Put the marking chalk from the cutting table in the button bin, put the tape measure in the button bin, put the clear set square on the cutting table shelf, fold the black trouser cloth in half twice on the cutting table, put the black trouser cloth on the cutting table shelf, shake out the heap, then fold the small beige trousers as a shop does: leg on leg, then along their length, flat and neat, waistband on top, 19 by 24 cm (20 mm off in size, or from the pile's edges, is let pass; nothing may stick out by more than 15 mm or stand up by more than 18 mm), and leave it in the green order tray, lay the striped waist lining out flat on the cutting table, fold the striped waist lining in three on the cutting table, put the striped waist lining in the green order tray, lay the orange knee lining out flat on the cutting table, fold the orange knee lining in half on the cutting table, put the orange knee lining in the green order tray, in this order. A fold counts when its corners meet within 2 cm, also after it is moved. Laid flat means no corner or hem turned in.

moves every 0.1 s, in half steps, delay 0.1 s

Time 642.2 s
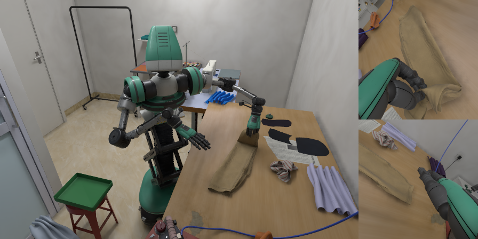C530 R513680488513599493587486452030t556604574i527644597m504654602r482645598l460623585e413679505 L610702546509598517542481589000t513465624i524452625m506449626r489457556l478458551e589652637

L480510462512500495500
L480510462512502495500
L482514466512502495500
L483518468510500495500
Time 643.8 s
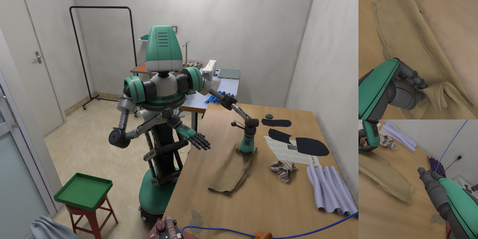C530 R513680488513599493587486452030t556604574i527644597m504654602r482645598l460623585e413679505 L599720524521588543538453579000t513465624i525453624m506450626r489457556l478458551e585671603

hold
L500500500
hold
hold
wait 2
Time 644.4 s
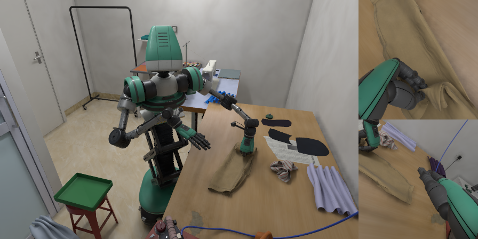C530 R513680488513599493587486452030t556604574i527644597m504654602r482645598l460623585e413679505 L599720524521588542538453579000t513465624i525453624m506450626r489457556l478458551e585671603

hold
hold
hold
hold
hold
hold
hold
hold
hold
hold
hold
hold
hold
hold
Lm498519488
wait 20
L500494498496500502500t506465484i494512494m498518489
L500490498490500505500t505477491i496504498m499508494r500501502l500500501
L498486498488500505500t503499498i499488501m500490498r501502506l501502506
L498484498488500505500t503513500i501479501m500481499r501504507l501502505
L500482498488498505500t502517501i500480500m500481499r500502507l500501503
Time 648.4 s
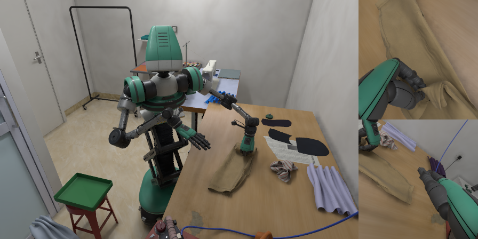C530 R513680488513599493587486452030t556604574i527644597m504654602r482645598l460623585e413679505 L598718523519591537539458582001t513463623i523449625m506447626r490458558l478459553e585671605

L500480498486500505500t500517501i500483499m500484500l500500502
L498478498488500505500t500507501i500493500m500493501r500499503
L500478500488500505500t500501500m500498500
L500478502489500507500m500501500l500500502
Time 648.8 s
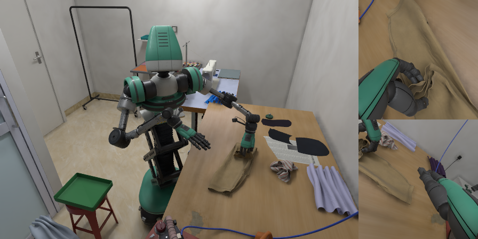C530 R513680488513599493587486452030t556604574i527644597m504654602r482645598l460623585e413679505 L598715522515594530541466585037t515479624i524428625m506427625r490460564l478460557e586670608

L503478506489500507500
L507478507488500505500
L509478511486500505500
L512476515488500505500
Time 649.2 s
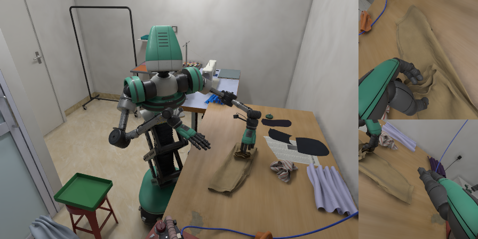C530 R513680488513599493587486452030t556604574i527644597m504654602r482645598l460623585e413679505 L598710523511597521542476588037t515479624i524427626m506427625r490459566l478460559e587669613

L510476515488500505500l501501501
L510474515489498507500
L510476515489500507500
L512476515488500505500
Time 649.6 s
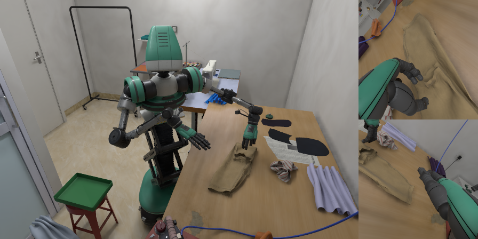C530 R513680488513599493587486452030t556604574i527644597m504654602r482645598l460623585e413679505 L600705525506599512543486589037t515479624i524427626m506427625r490459566l479461560e588667619

L510476515488500505500
L510476515488500505500
L510478515488500505500e503482526
L507486509
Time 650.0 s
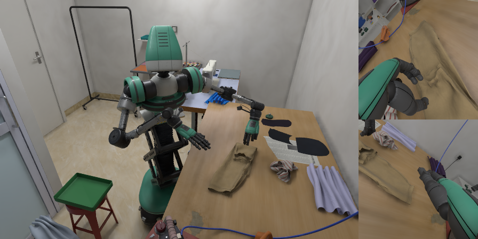C530 R513680488513599493587486452030t556604574i527644597m504654602r482645598l460623585e413679505 L602700528503600505543495590037t515479624i524427626m506427625r490459566l479461560e588664625

L502494504
hold
hold
L498502498498492500500
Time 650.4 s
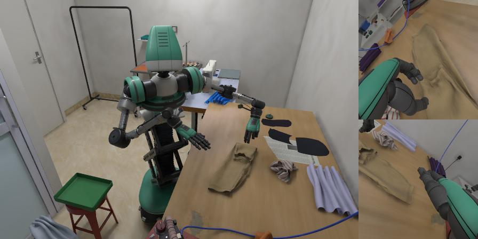C530 R513680488513599493587486452030t556604574i527644597m504654602r482645598l460623585e413679505 L603698529501600500543499590037t515479624i524427626m506427625r490459566l479461560e588663627

L494504499496484498500
L490506497494478499500
L485508496492472499500
L483510496492468497500
